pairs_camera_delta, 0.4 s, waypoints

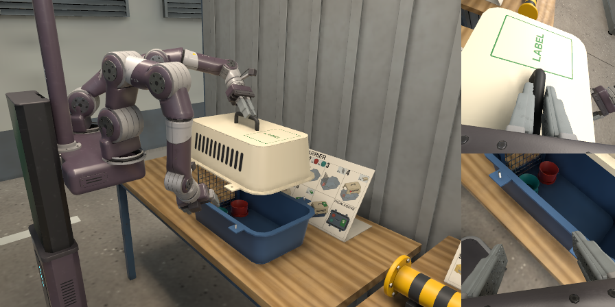R -93 174 1163, 23 44 87, 96 -27 -12, 88. L 69 -142 1274, 35 83 -43, -78 0 -63, 16. Base. Camera 780, 0 -94 -33

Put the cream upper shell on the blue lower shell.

R: position x=+0 y=+0 z=+0 | L: position x=+5 y=+90 z=+37 rotation rx=-0.5 ry=+0.7 rz=-1.9 grip=-16 | base forward=+0 left=+0 turn_left=+0.0
